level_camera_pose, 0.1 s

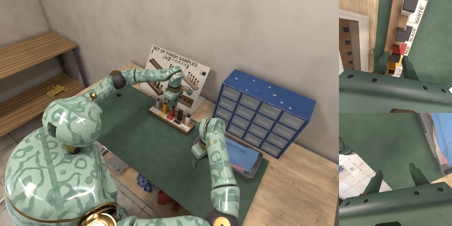R 168 722 426, -1 100 0, 85 1 53, 66. L 56 771 797, 0 100 0, -59 0 -81, 35. Base. Camera 884, 3 72 69, 100 -5 0
R542681356499600500585501553066 L514693449500600500441500419035 B500500500

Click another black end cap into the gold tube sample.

L514691449
